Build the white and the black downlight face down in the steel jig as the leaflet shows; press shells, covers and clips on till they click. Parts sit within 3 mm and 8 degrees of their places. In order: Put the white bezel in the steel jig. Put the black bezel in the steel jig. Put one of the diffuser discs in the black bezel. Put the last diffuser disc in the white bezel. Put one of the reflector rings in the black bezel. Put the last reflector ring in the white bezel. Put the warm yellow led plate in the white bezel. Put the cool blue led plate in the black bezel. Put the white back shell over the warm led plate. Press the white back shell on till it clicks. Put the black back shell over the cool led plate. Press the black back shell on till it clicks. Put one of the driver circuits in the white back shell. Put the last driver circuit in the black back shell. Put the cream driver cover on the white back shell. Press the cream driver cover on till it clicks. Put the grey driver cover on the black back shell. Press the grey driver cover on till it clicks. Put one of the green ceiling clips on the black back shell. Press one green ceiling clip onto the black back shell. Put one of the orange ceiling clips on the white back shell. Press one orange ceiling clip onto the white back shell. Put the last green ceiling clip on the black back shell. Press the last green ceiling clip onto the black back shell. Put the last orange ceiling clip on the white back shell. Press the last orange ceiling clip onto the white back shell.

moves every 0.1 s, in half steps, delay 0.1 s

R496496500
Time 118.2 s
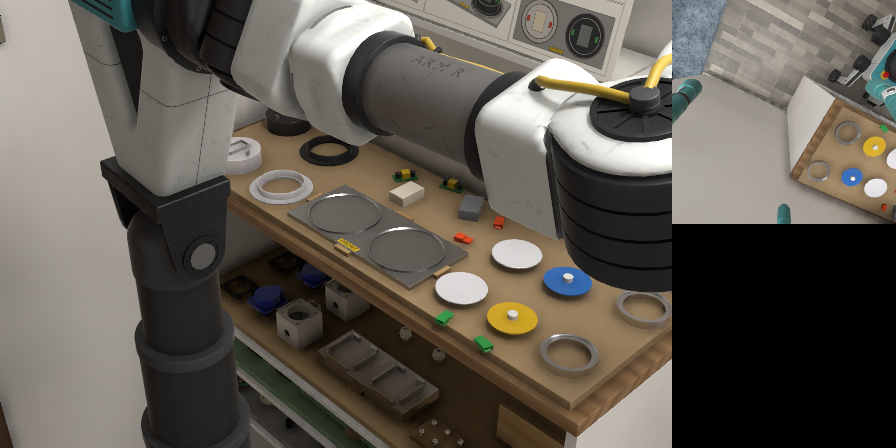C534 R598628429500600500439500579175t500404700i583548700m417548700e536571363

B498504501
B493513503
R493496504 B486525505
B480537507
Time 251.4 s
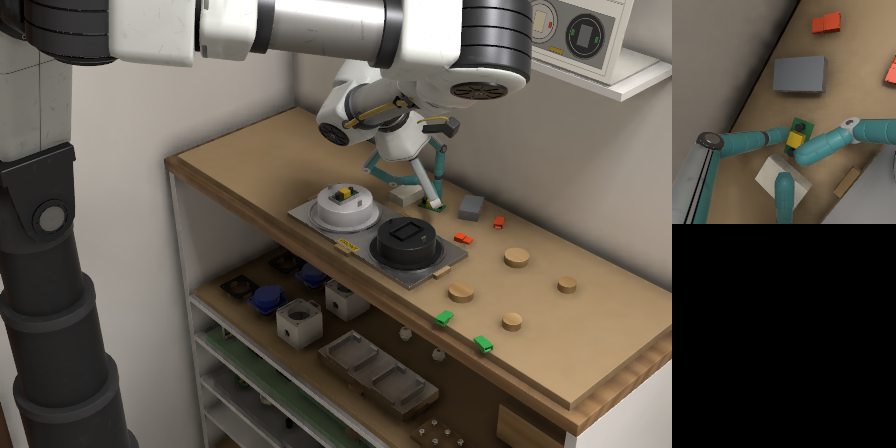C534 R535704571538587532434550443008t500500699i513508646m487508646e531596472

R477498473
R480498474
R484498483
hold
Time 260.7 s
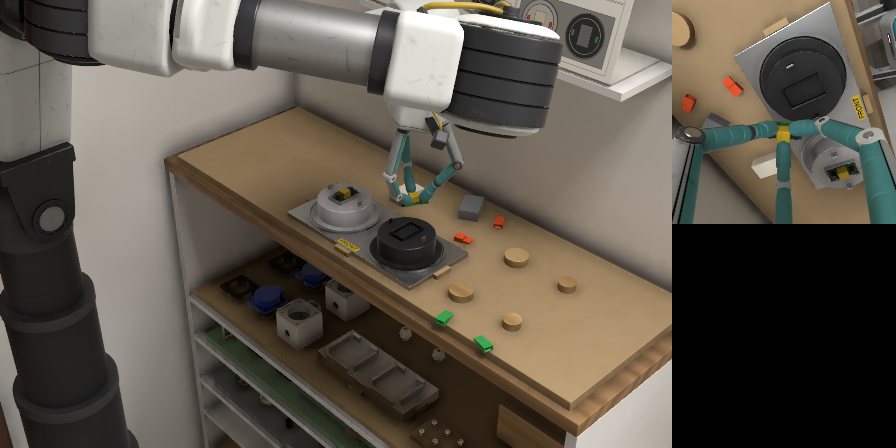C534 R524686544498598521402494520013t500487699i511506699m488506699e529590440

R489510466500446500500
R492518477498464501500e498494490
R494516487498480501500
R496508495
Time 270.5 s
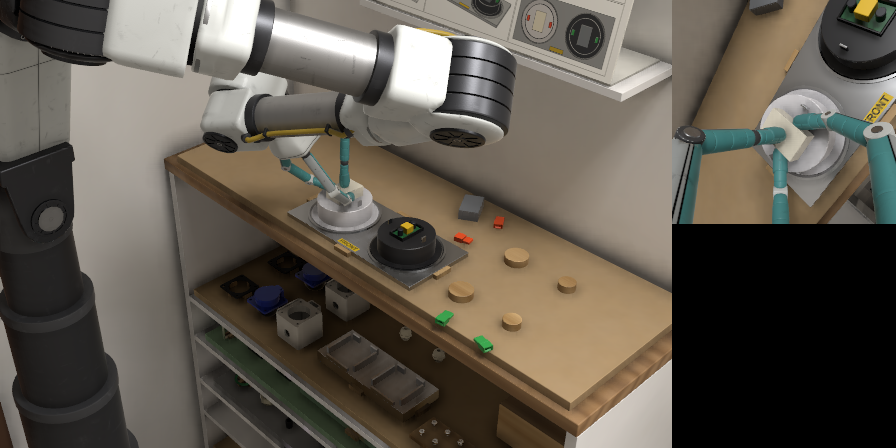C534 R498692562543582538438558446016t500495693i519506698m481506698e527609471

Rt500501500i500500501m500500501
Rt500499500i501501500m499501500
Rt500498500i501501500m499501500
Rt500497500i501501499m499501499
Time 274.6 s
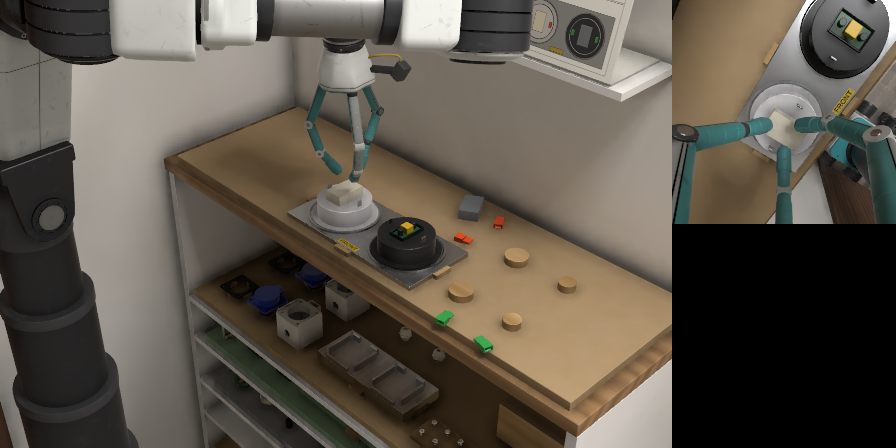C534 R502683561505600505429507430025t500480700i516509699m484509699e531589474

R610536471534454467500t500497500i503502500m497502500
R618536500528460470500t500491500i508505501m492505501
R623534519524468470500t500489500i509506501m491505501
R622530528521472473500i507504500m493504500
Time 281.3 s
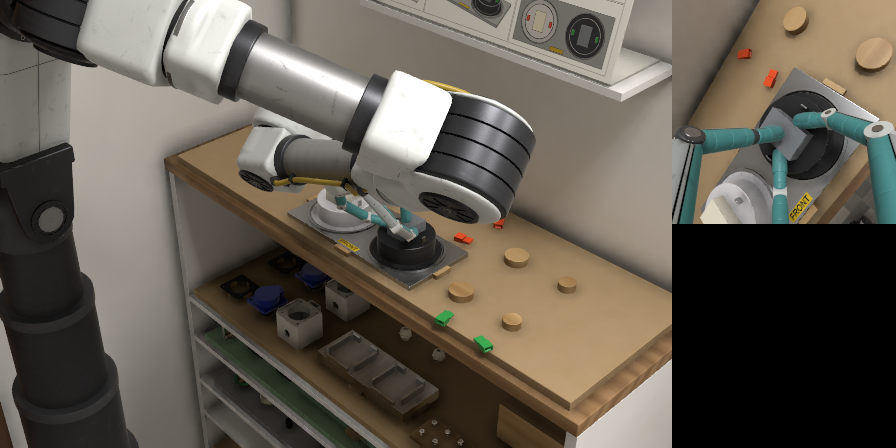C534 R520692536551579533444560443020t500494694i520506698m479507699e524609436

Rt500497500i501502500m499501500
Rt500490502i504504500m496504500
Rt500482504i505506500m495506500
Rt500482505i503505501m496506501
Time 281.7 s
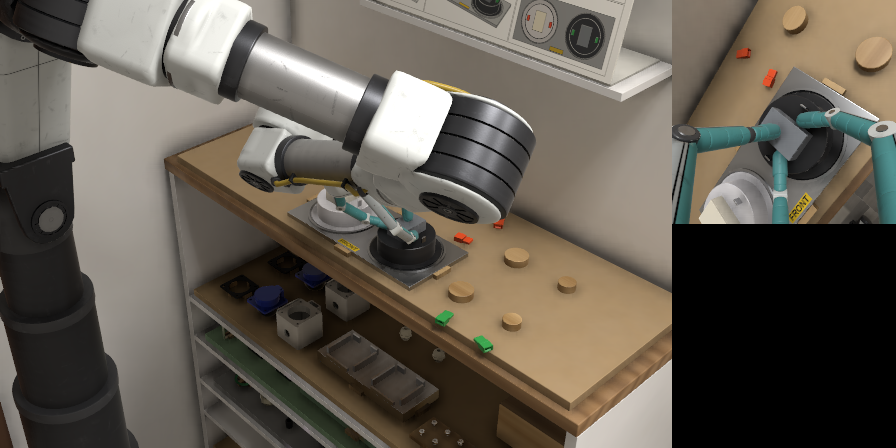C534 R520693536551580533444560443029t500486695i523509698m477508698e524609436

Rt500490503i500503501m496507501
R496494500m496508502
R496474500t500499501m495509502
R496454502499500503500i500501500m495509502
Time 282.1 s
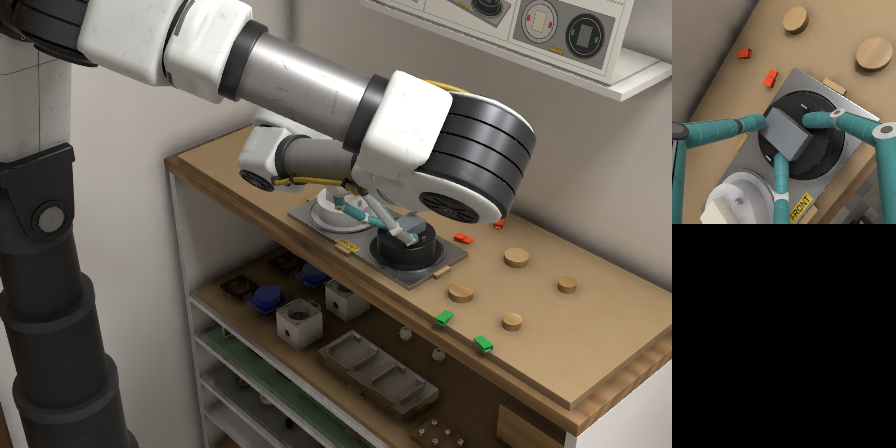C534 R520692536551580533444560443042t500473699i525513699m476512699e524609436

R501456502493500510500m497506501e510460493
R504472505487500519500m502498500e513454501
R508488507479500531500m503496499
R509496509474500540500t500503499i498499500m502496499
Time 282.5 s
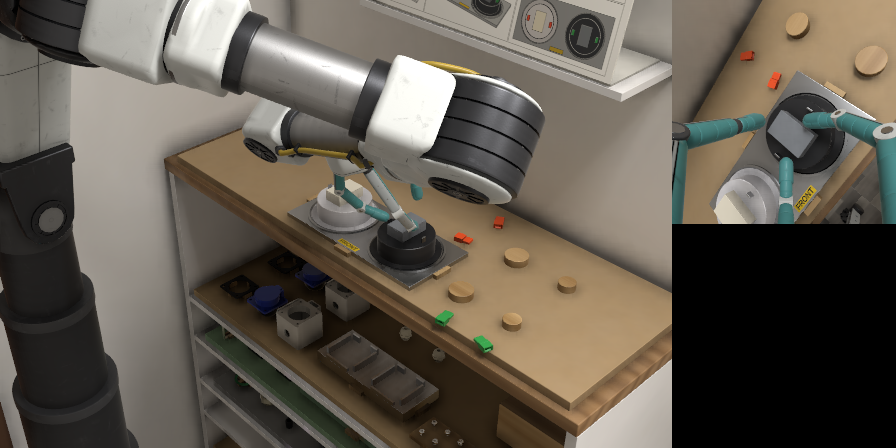C534 R520687536545584529440553440046t500472700i525514699m473518700e525604436

R509498511470500544500t500509500i493496501m505496500
R509498511468500547500t500512500i490494500m510494500
R507498510470500546500t500511500i490494500m510494500
R506498508473502543500t500505500i495497500m510494500
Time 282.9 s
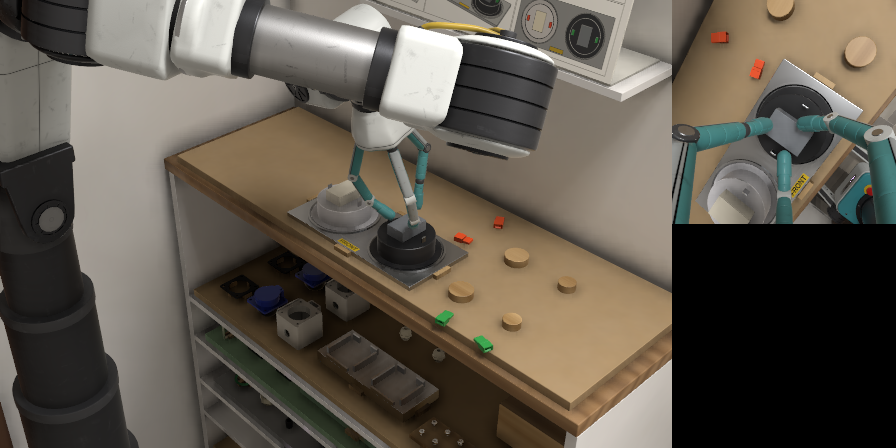C534 R521688537521597513430524433026t500482700i517510700m481511700e528596441

R503498507478500534500t500503500i496498500m504497500
R502500505483500525500m501499500
R499506503t500507498i491495497m506496497
R497514499t500499500i499500500m502499500
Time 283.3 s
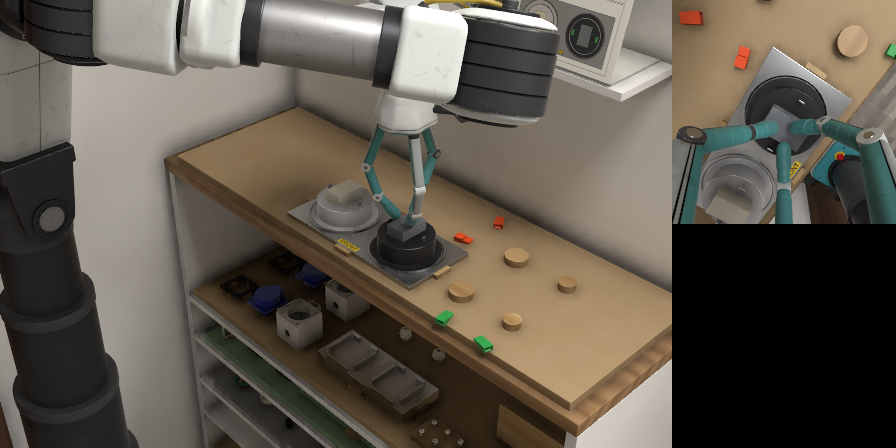C534 R521689537502600501427502431015t500487699i512507699m487507699e530592448

R497520497t500498501i502501501
R496522495
R496526495m498501501
R495530494t500497501i504502501
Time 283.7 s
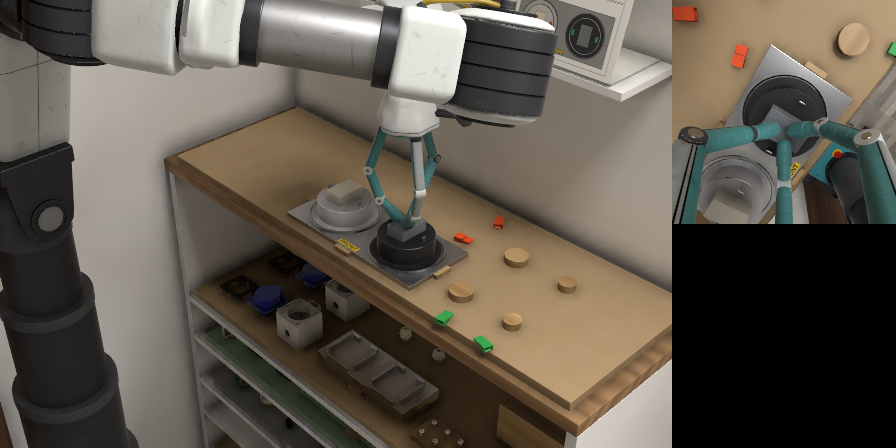C534 R521690537501600500427501431009t500489699i509505698m490506698e531592450

R495530494t500496501i505502502m497501502
hold
Rt500495502i506502503m496501503
Rt500500501i500499500m501499500
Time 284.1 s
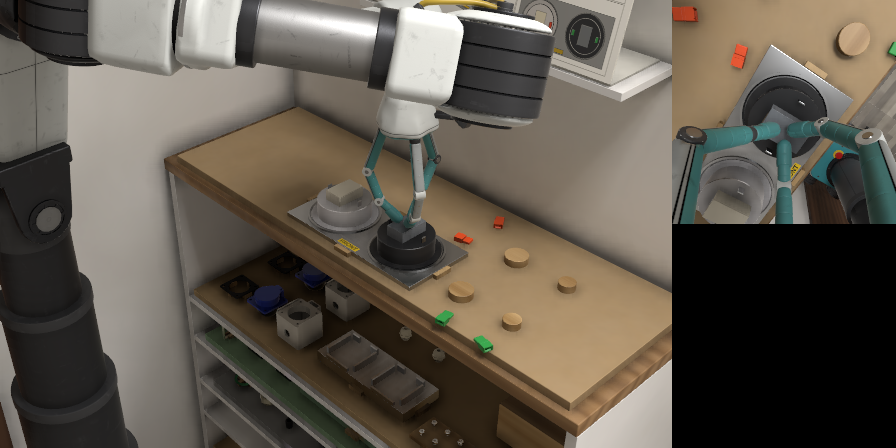C534 R521690537501600501427502431009t500489698i509505698m490506698e530593449

Rt500506499i492495498m508495498
Rt500511496i486492494m515492494
R496520495t500509497i488493496m512492496
R494500496t500500501i500501500m501500500
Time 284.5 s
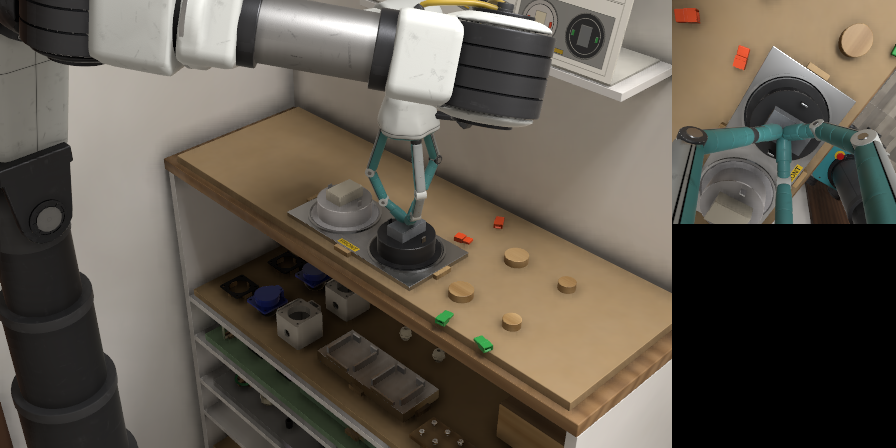C534 R521691538502600501427502431000t500492696i504502696m495502696e530593449

R492490497t500492503i509506503m492505503
R493486499t500490503i512508503m489508503
R494470496497504499500t500489503i510506503
R495448489497508497500t500495501
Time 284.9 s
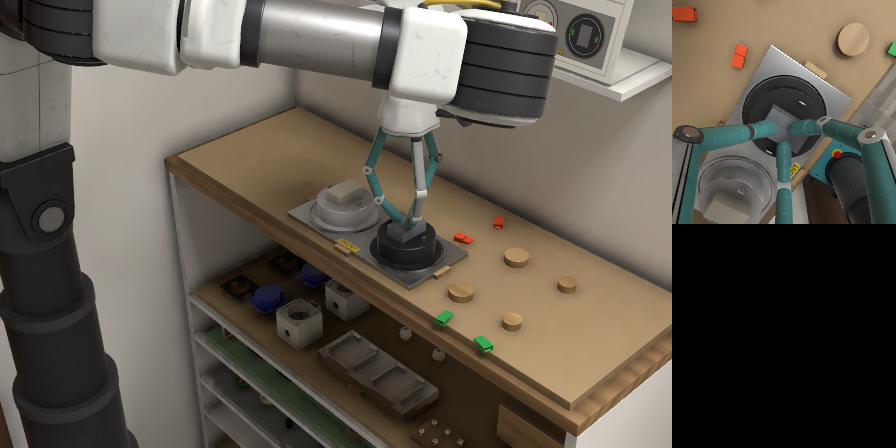C534 R521690537501600500427500431019t500484699i513508699m487508699e531593449

R493442470491522489500t500499500
R491456447484542479500e500478491
R488486424475562469500e501494502
R489510406469576461500e501508513
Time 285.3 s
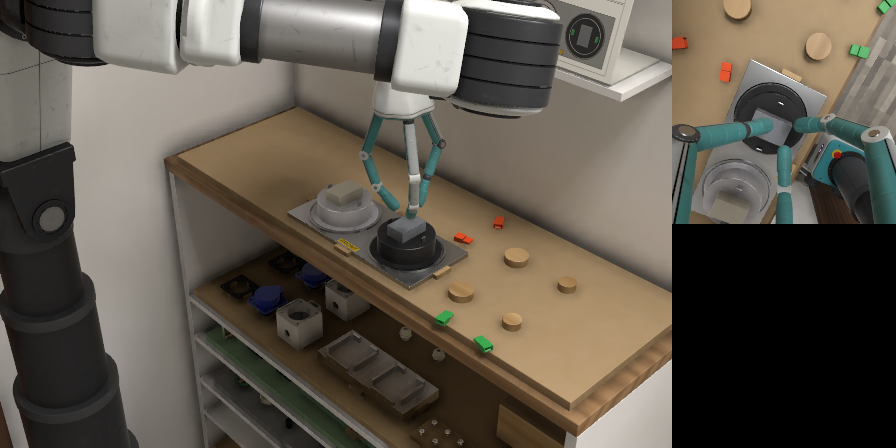C534 R521682530508599493417503444024t500481700i516509700m484510699e531589448

R492526398467584456500
R498532398468586449500
R509534404472586442500
R519536410474582437500e501524546
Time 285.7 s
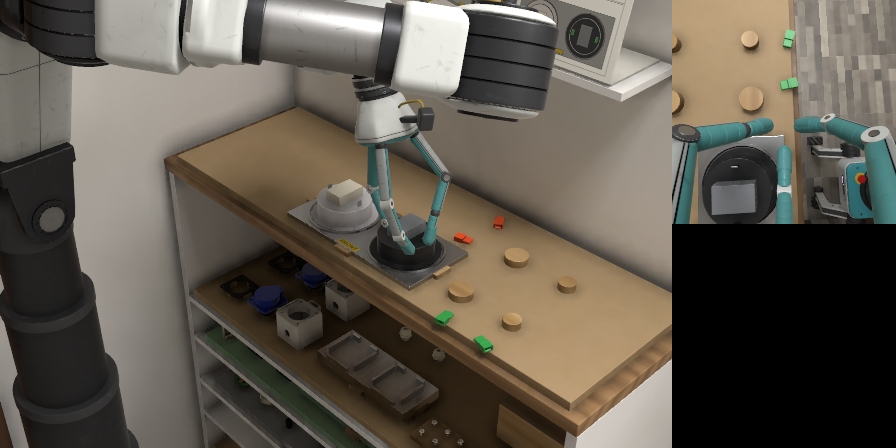C534 R521686511524591467403521488024t500481700i516509700m484510699e531592451

R530538421476578432500e505506564
R542538428480574426500e502506574
R551538438480570421500e497524571
R556536444482564420500e493526573
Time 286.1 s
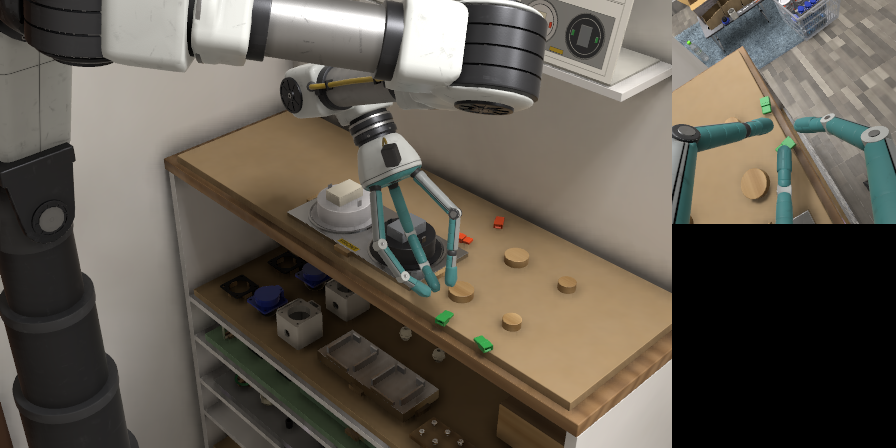C534 R528692496536573441423559525024t500481700i516509700m484510699e531595461

R556534453484556426500e490534566
R553528461488546433500e488538551
R542522470490536448500
R529514476494526461500
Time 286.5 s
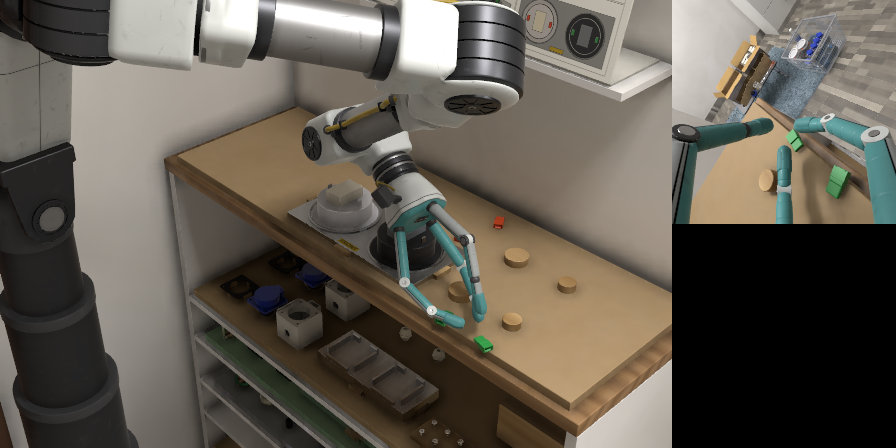C534 R539696487540549423466586537024t500481700i516509700m484510699e529601473

R518508486496516476500
R507504492
hold
hold
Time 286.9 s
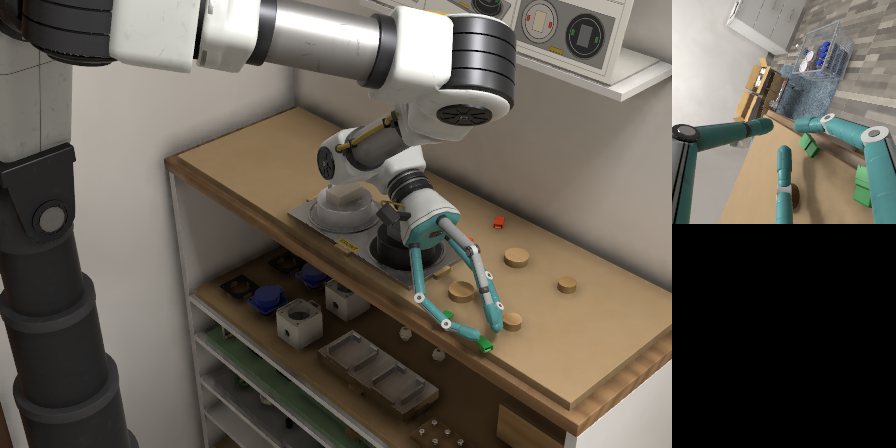C534 R542697484538542418482591538024t500481700i516509700m484510699e528605476

hold
R497508499502502499500
R497518499
R496526500500504500500
R496524500
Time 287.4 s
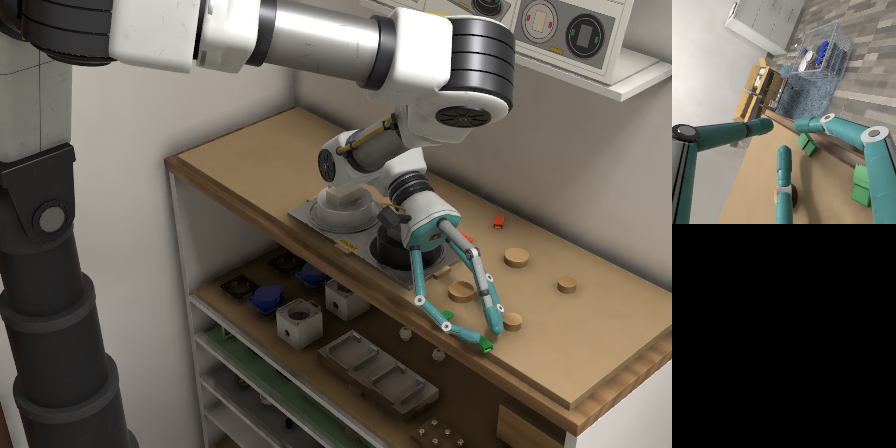C534 R542699484538542418482591538024t500481700i516509700m484510699e528606476

R496516500
R497510499
hold
R497502499
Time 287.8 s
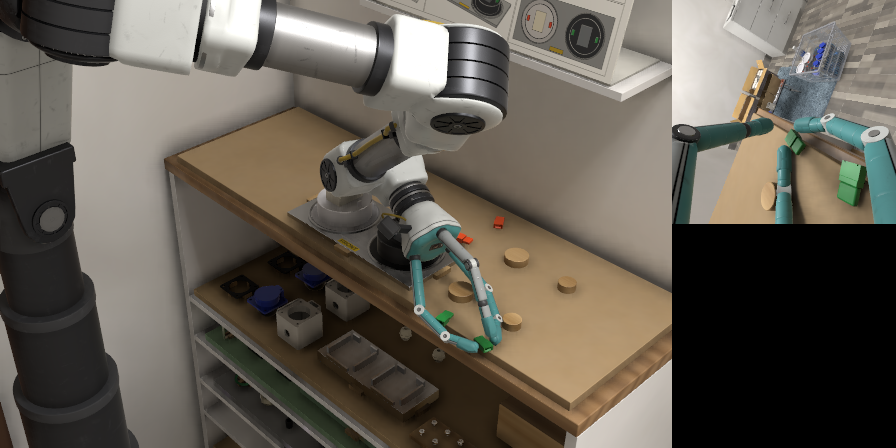C534 R542703484537542417483591538024t500481700i516509700m484509699e527609478

Rm499502501
Rt500505500i495497500m504500501
Rm508497501
Rt500505500i495497500m504500501
Rt500505500i499500500m501501500
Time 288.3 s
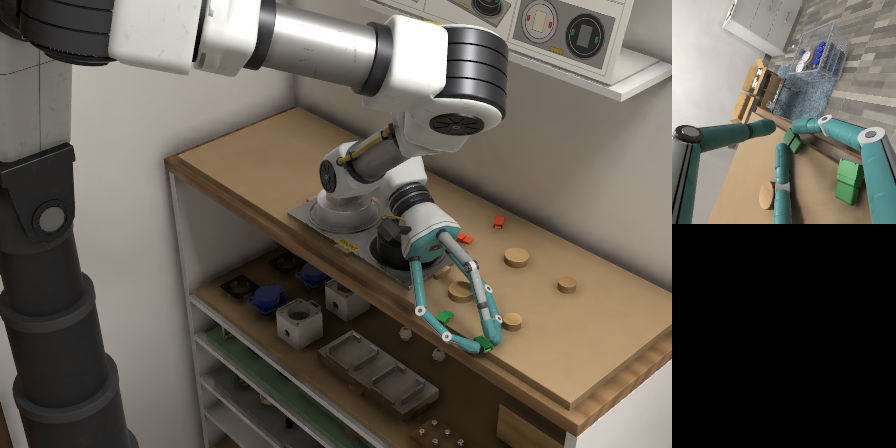C534 R542703484537542417483591538016t500485700i513507700m487506700e527609478

Rt500501500i497499499m503500499
Rt500504498i492496497m509497497
Rt500506497i488494495m513494495
hold
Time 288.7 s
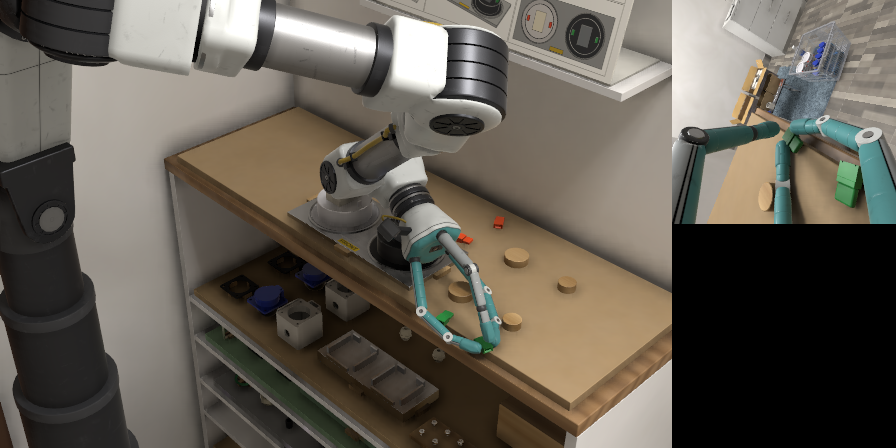C534 R542703483537542417482591538012t500489699i512506700m489505700e527609478

Ri488496496
hold
hold
hold
hold
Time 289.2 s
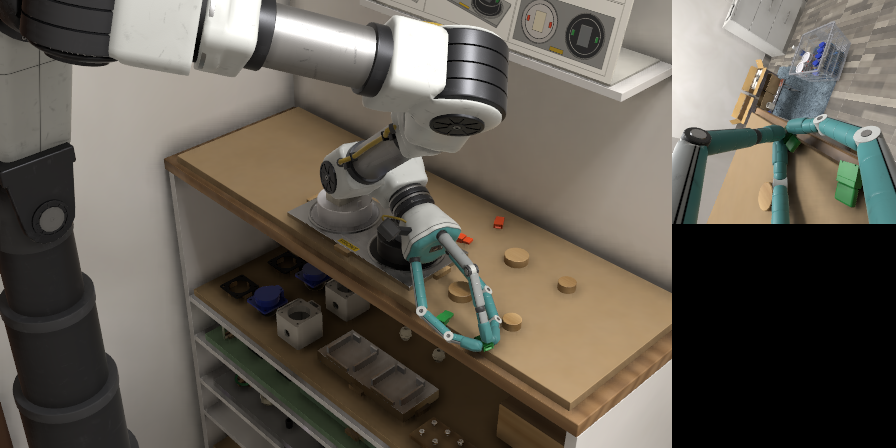C534 R542703483537542417482591538006t500494697i512503699m489501698e527609478

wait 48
R496466502502500499500
R496434506505498502500e518446481
R492410521521496513500e527406468
R486410537535492524500e529386447
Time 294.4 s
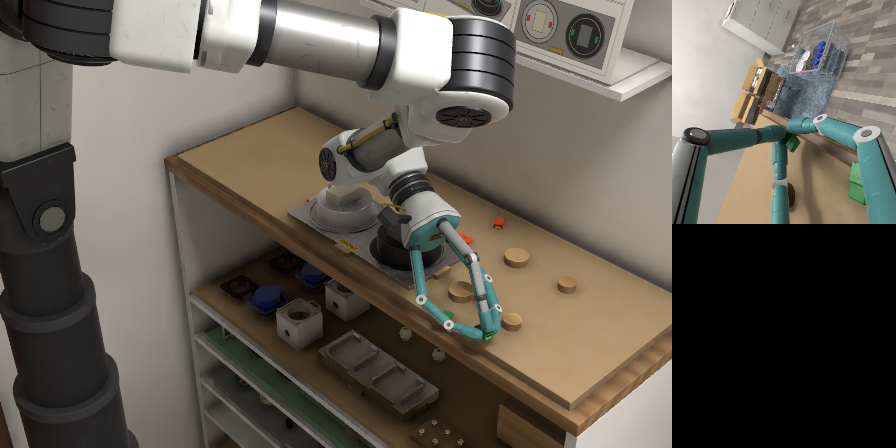C534 R542697484537544418481590540006t500494697i512503699m489501698e528606476

R482430548547490531500
R480452553550490534500
R482472552550490534500
R483482554553490535500
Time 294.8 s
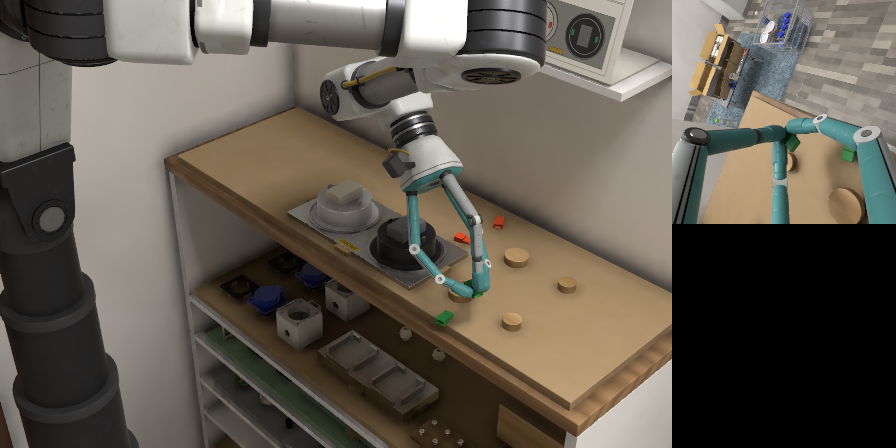C534 R539688493531570436463571560006t500494697i512503699m489501698e532589465

R484488553553488535500
R484490553553488535500
R484492551553488535500
R486492552553488535500
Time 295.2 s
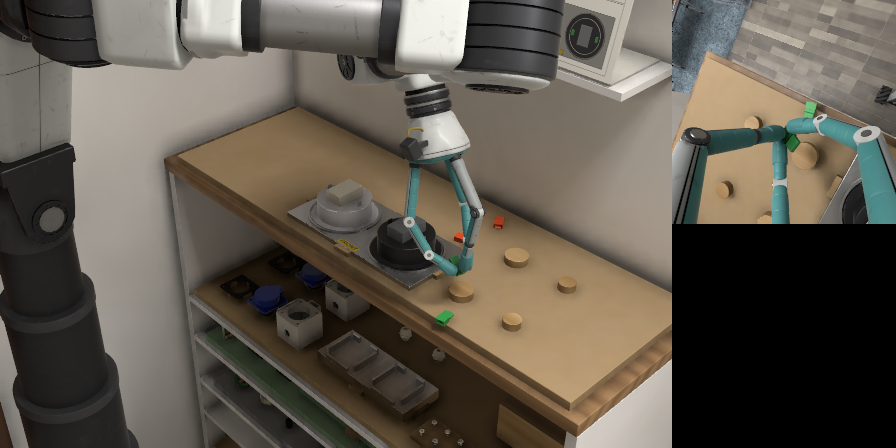C534 R535688504517591463447540575006t500494697i512503699m489501698e531584449

R486494552555488535500
R487496550555490535500
R487498550555490535500
R487498550555490535500
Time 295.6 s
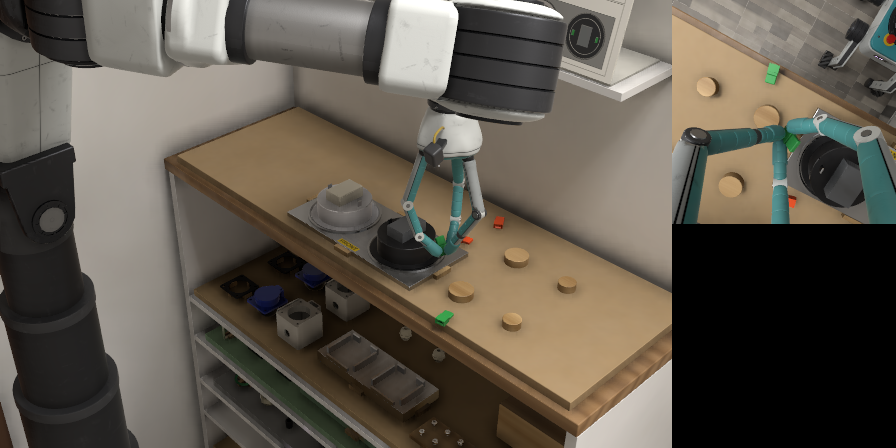C534 R532688515497600495437503577006t500494697i512503699m489501698e528584434

R488498551553488535500
R489502549552488534500
R492510541543492527500
R493520529531494519500
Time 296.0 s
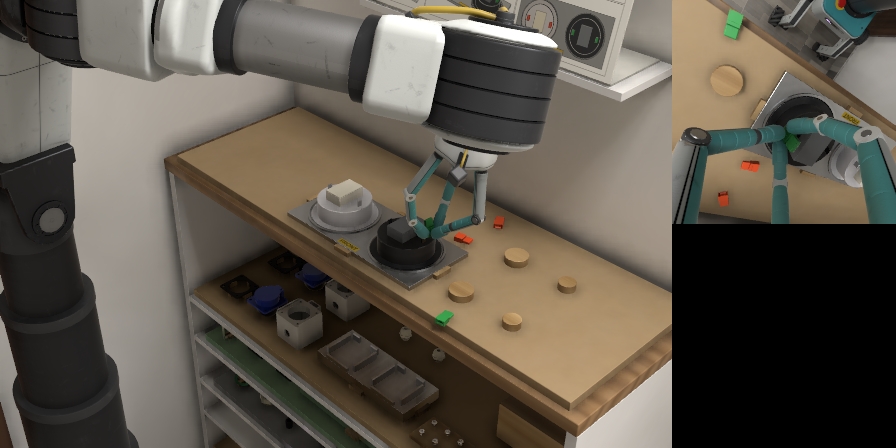C534 R529688526476594524435466568006t500494697i512503699m489501698e525586426

R494516516518498510500
hold
hold
R496498502
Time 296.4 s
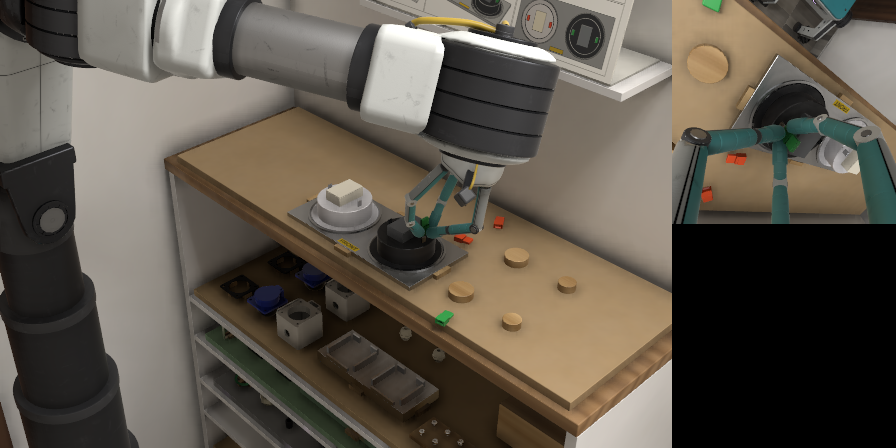C534 R528690529470589533436455563006t500494697i512503699m489501698e524588425

hold
hold
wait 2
R496496500
hold
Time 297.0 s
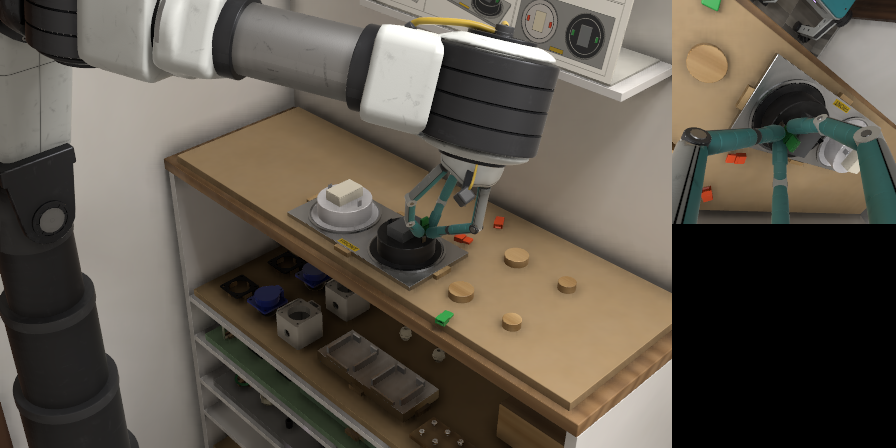C534 R528690529470589533436455563006t500494697i512503699m489501698e524588425

R496498500
R496498500
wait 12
R498504501503498501500
R498510501503496501500
R498516501503496501500
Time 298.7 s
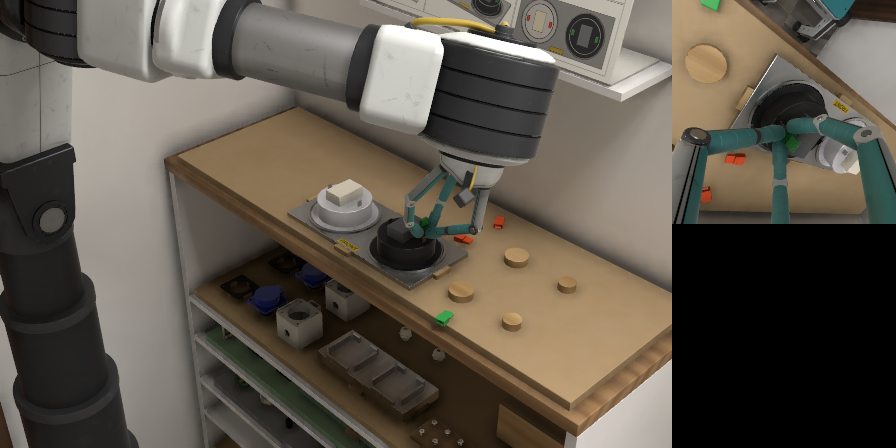C534 R528691529469589534436455562006t500494697i512503699m489501698e524588425

R498516501
R497512499
hold
hold
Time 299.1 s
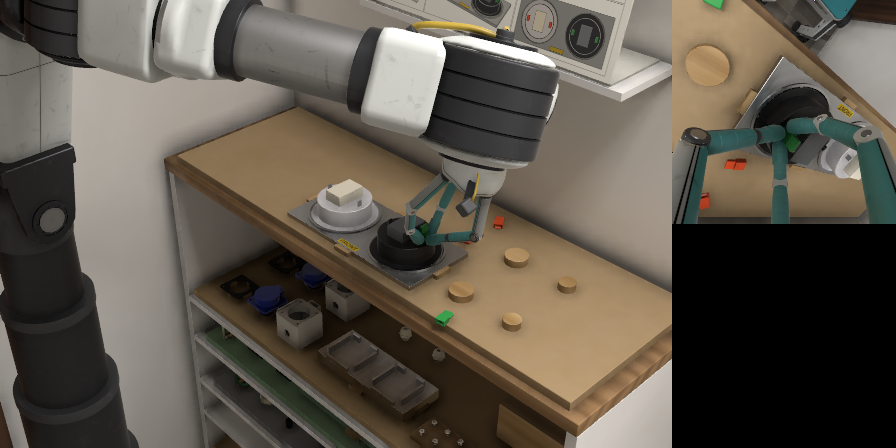C534 R528694529469589534436454561006t500494697i512503699m489501698e524589426

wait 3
Rt500498501i492499498m508500498
Rt500493502i498502499m502504500
R496498502t500489503i502505501m497507501
Ri503505501m496507501
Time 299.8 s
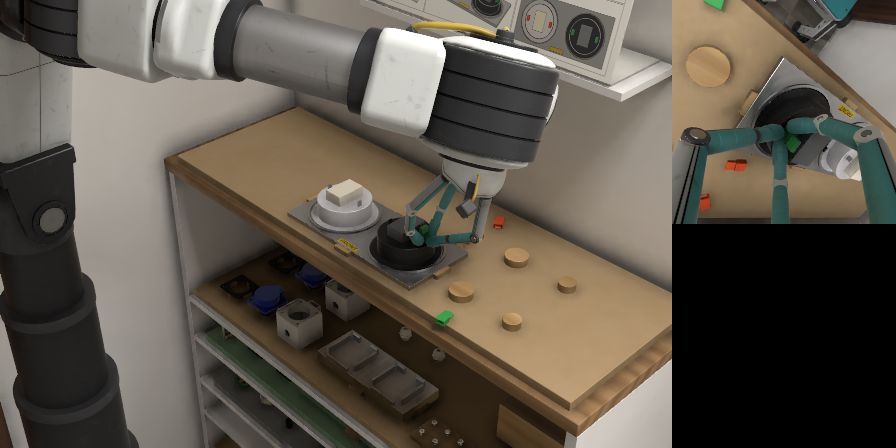C534 R528694529469589534436454561008t500492698i512504699m489502699e524589426

Ri503504501m496506501
R496496500m498502500
R496486500i500500499
R496474500m500499500
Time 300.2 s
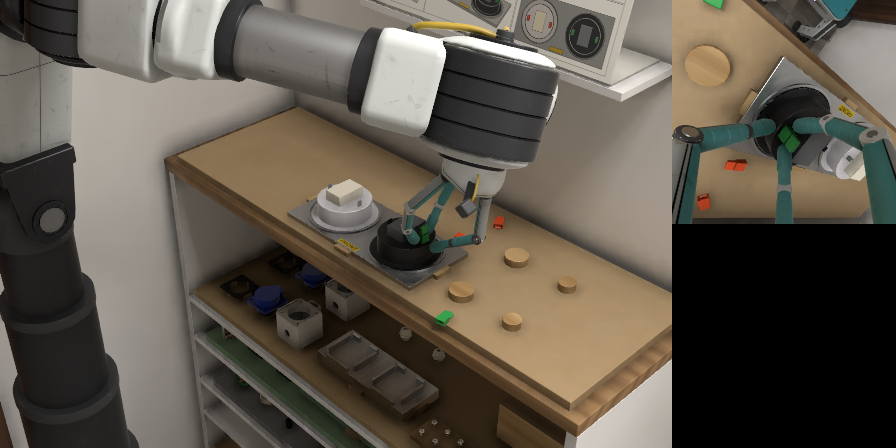C534 R528694529469589534436454561022t500483700i515509700m485509700e524589426

R495472502492502493500e503482501
R490480507483504486500e508482514
R486488513470506476500
R483492516463508471500
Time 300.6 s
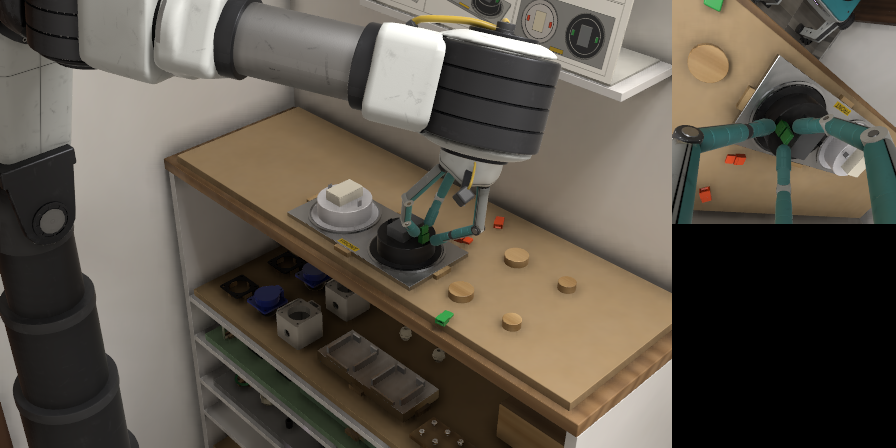C534 R527691529472591531435458563021t500483700i514508699m485508700e525587426

R484494518461508467500
R483496516461508467500
R487496515468506473500
R489496509477506478500
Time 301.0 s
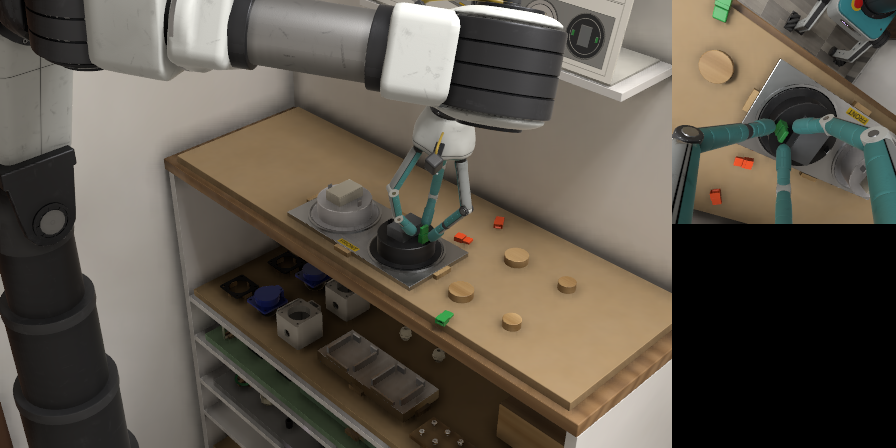C534 R526691531490599510433486572021t500483700i514508699m485508700e529586437

R494496505
R494496501493502494500t500503500i499500501m502499500
R497498499t500506500i497498501m505498500
Ri496498500m505498500
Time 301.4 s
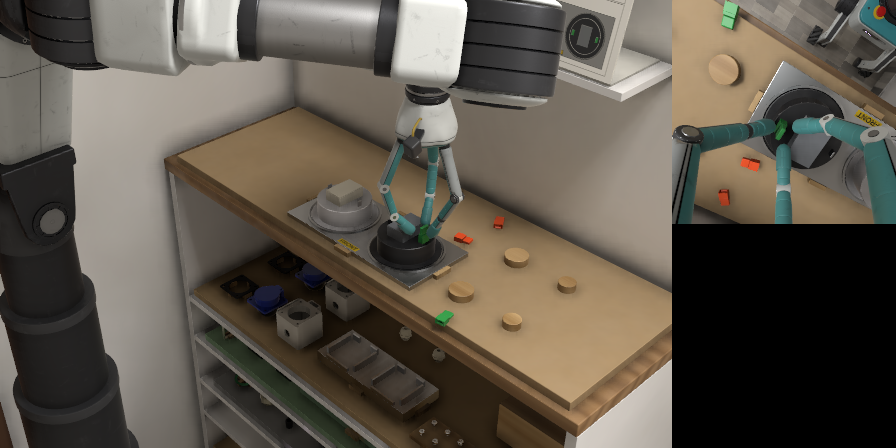C534 R526690531500600500434500575020t500484700i514508699m485508700e531586445

Rt500505500i495497500m505497500
Rt500502499i498499499m501499499
Rt500506498i493496497m507496497
Rt500513495i485491493m515491493
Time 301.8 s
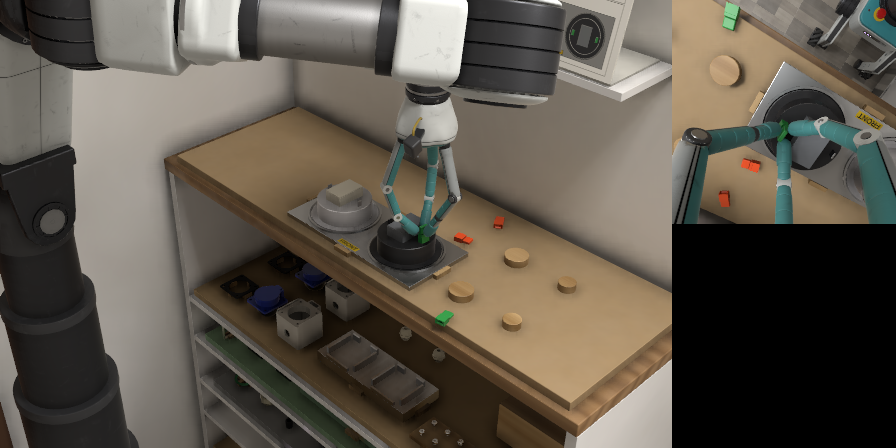C534 R526690531500600499434500575009t500490700i510506700m490506700e531586445

Rt500519492i477486489m523486489
Rt500519492m518487491
Rt500519492i482487491m514487492
Rt500518493i482486491m514487493
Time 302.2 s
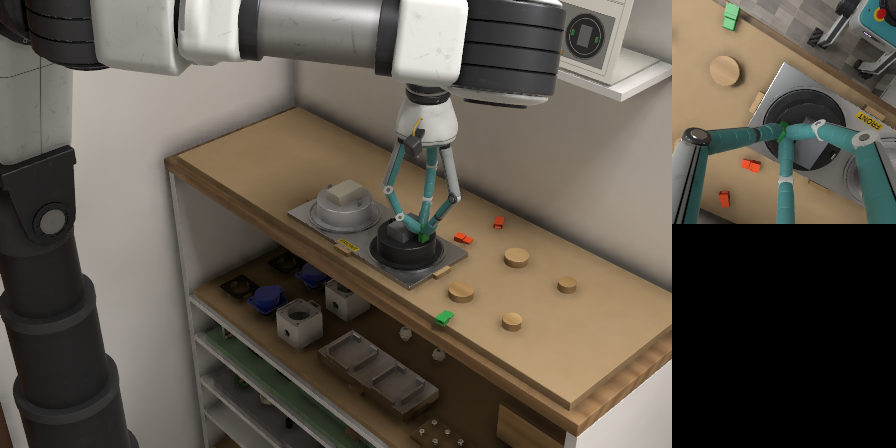C534 R526691531500600499434500575001t500492698i506505698m497505697e531586445

Rm514486493
hold
hold
R496496500503500497500i483485491m513486493
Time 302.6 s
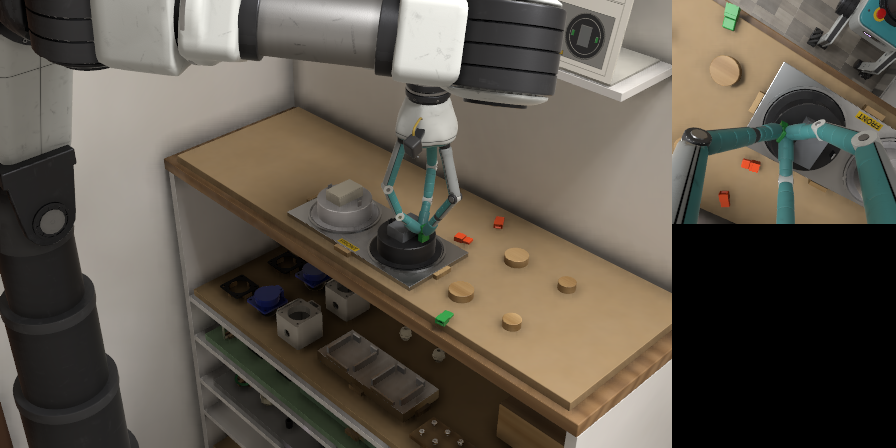C534 R526690531500600499434500575001t500492698i505505698m497504697e531586445

R493496499505500496500
R492496497505500496500m512485493
R495498498
R496506500i484484491
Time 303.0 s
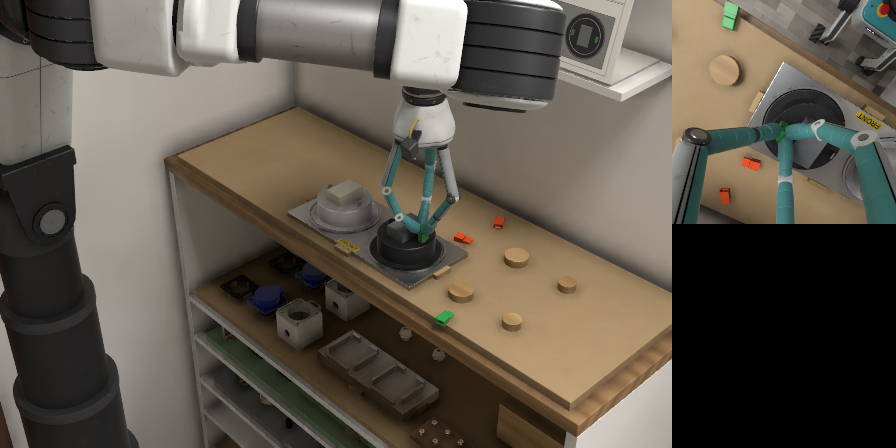C534 R526690531502600502434500575001t500492699i505504698m497504697e530586444

R496514500
R495520498
R496522495m511485493
R496524495
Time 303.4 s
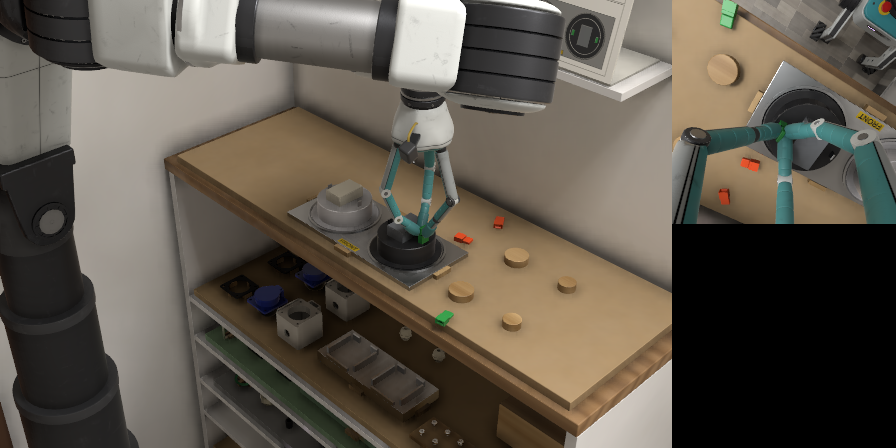C534 R526691531502600502434500575001t500491699i506503698m497503697e530587444

Ri480489490m517489491
R498520495498500501500
hold
hold
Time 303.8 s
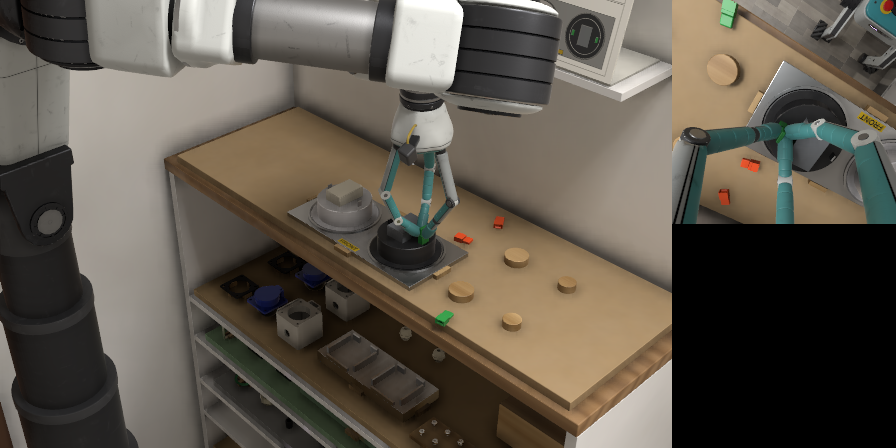C534 R526692531503600502434500575001t500491698i506504697m497504696e530587444

hold
R497504497t500528488i469482483m528482485
R497492499t500526488i471483484m527483485
R498490501t500509497i490494496m509494496
R496490502t500498501i501499500m499499500
Rt500498501i501500500m498500500
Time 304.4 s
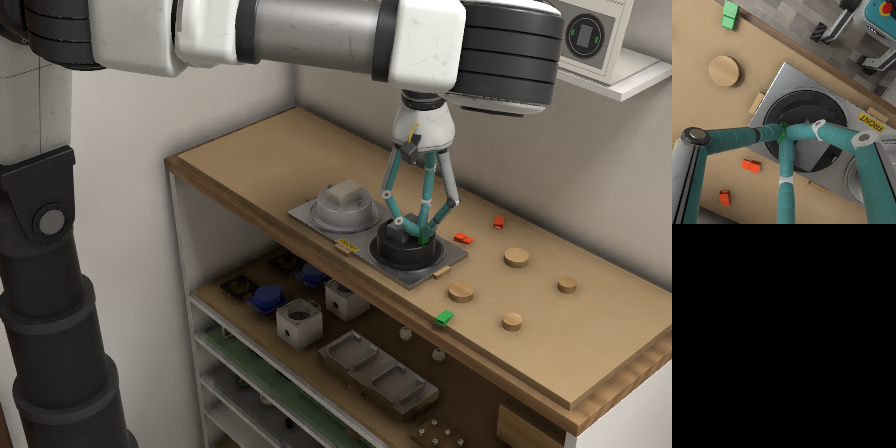C534 R526691531502600502434500575001t500492698i505505698m497505696e530587444

Rt500498500i502500500m498500500
Rt500498499i502501499m498500499
Rt500494499i506502500m494502500
Rt500493500i507503501m492503502
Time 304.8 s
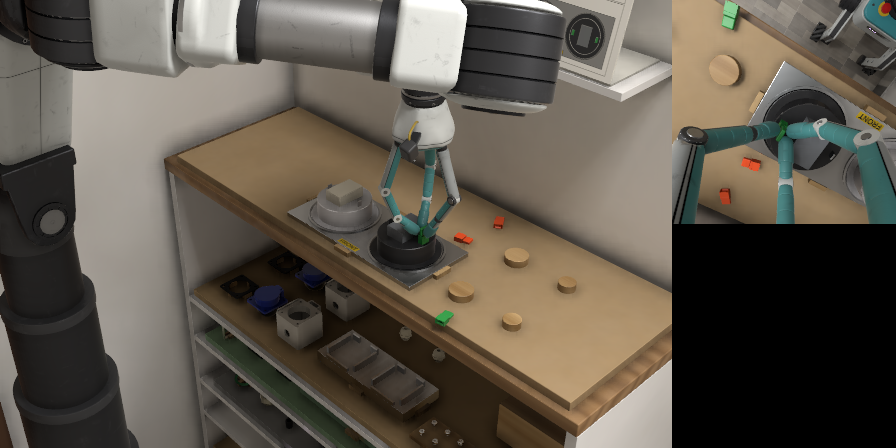C534 R526691531502600502434500575006t500488699i508505698m495505696e530587444

Rt500495501i506503502m492503503
Ri504502501m495502502
Rm497501501
hold
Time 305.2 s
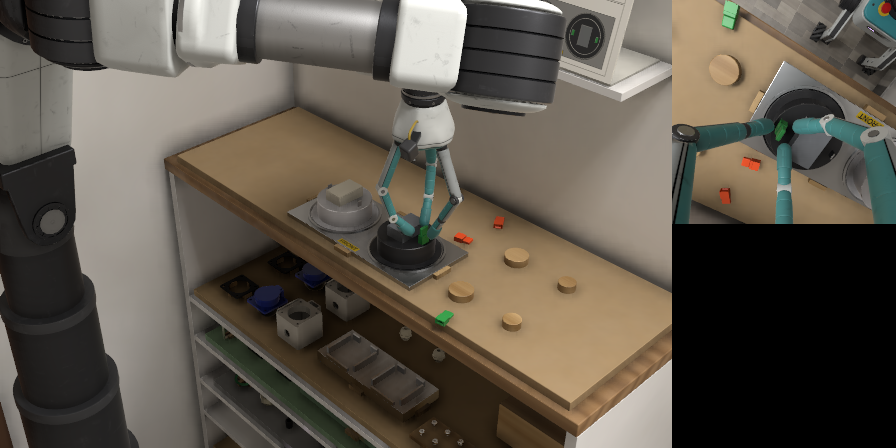C534 R526691531502600502434500575022t500482699i515509699m486509699e530587444

hold
R499470503502502499500m499501500
R506444508504506498500
R529436524511516495500e497476484
R552452542517528490500t500496500i503502500m497502500e499484492
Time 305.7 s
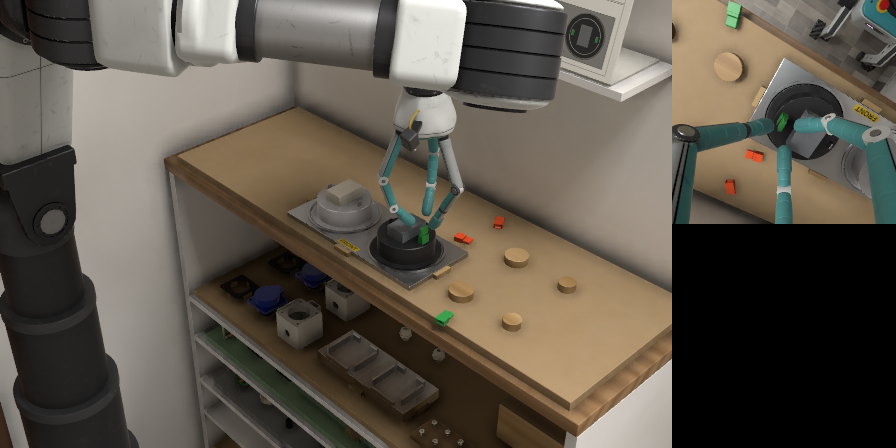C534 R527685532503600503435499576024t500482699i516509699m484510699e530585443

R565478552523534488500t500494500i505503500m495502500
R564504550524534489500
R554522542520528491500
R542534534516522493500
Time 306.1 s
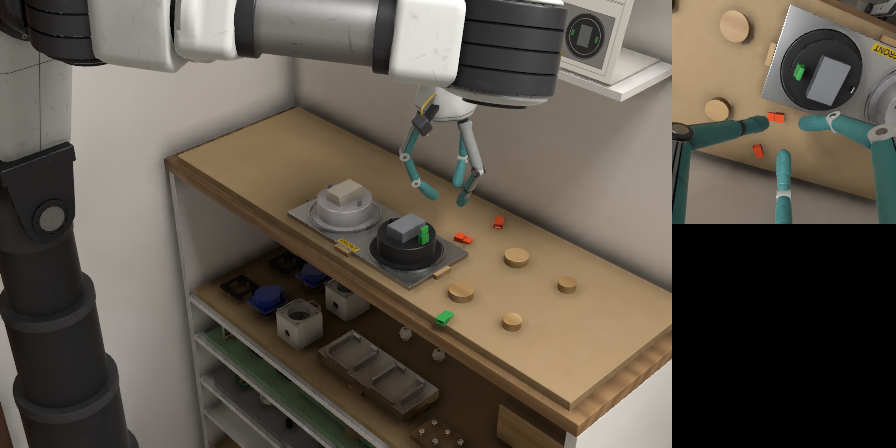C534 R538682541510598514451492587035t500476699i521512699m479512699e530584442

R529550526512516492500
R520564520508512494500
R511568510
R504560505504504498500e499526512
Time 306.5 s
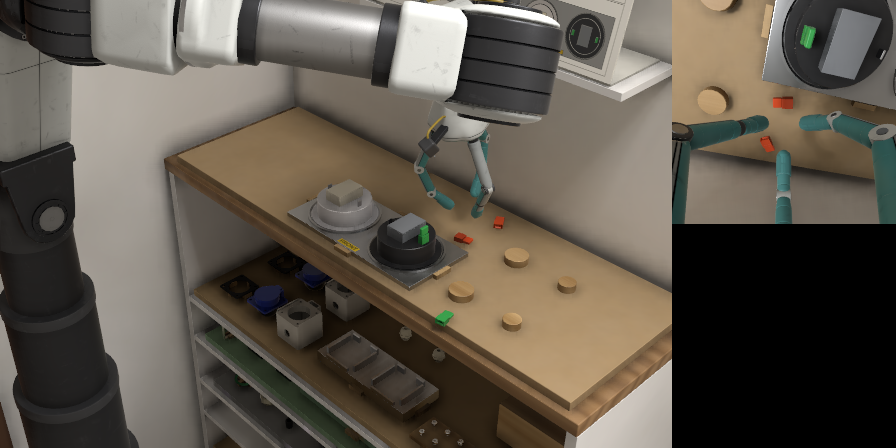C534 R544691546515597519459488590035t500476699i521512699m479512699e530590445

R498538501
hold
hold
hold
